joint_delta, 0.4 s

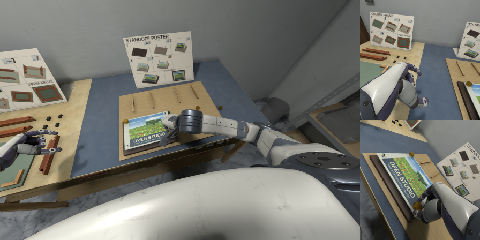R joints 34 33 -61 134 23 -89 46, 395 -46 69, 0 -1 -100, 88 47 0, 11, tips 15 28 125, 16 63 126, 7 45 69, -10 42 62, -21 41 56. L joints 29 111 -63 125 9 -5 136, 428 401 150, 28 -58 -77, -90 -44 0, 38, tips 11 -9 124, 21 -88 125, 5 -36 72, -9 -34 63, -20 -35 59. Torso joints 705. Base. Head -15 56. Camera 119 -19 584, 54 -14 -83, -26 -97 0

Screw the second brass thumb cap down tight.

R501499500500501499500505t492498500i509503500m500500500r500500500l500500500 L500500500500500500500499t500500500i500501500m500500500r500501501l501500500 B500500500
